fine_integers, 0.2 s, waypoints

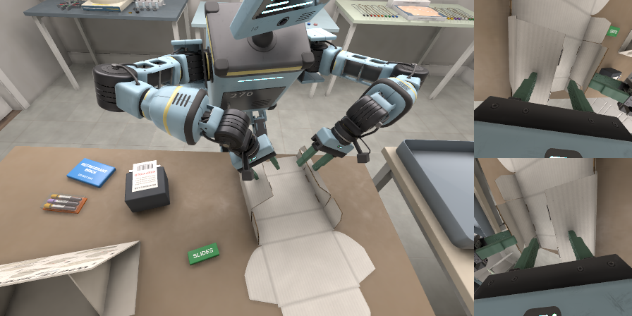R 513 -72 144, 0 50 -87, 0 -87 -50, 60. L 516 66 143, -1 -50 -87, 0 -87 50, 62. Base. Camera 888 -258 667, -63 16 -76, 21 98 3
51315,-7212,14382,-26196,63,-25,5964,51577,6633,14335,26215,-55,-85,6164,0,0,0

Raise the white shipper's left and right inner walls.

51330,-9061,16221,-26899,-63,-32,6664,51690,8305,15873,26878,-71,-21,6564,-8,-8,0
